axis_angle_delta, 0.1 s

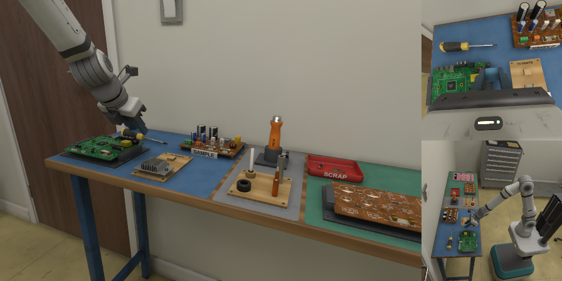R 601 -69 87, 62 -6 -79, -14 -99 -4, 29. Base. Camera 11 -457 294, 91 26 -33, 28 -96 2

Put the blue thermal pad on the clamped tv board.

position: 0.1 6.4 0.2; rotation: 0.09 1.00 -0.02 4.1; gripper: 2.7
base: 0.0 0.0 0.0
